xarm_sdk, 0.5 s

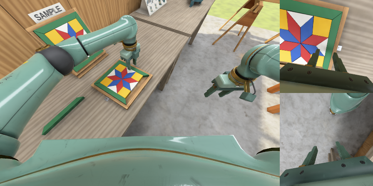R 342 -364 87, -1 0 -100, 2 100 0, 60. L 563 37 66, 0 0 -100, 80 -61 0, 43. Base. Camera 140 -2 483, 48 -1 -88, -2 -100 0
right.set_servo_cartesian([341.6, -364.2, 87.2, -179.8, -0.6, 178.8])
right.set_gripper_position(462)
left.set_servo_cartesian([563.0, 36.7, 66.2, 180.0, -0.1, 52.7])
left.set_gripper_position(336)
base.move(0.0, 0.0, 0.0)

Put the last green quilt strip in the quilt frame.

right.set_servo_cartesian([341.4, -363.5, 87.6, -179.8, -0.6, 178.8])
left.set_servo_cartesian([500.4, 117.4, 80.8, 180.4, -0.1, 33.4])
base.move(-0.1, 0.2, 0.0)
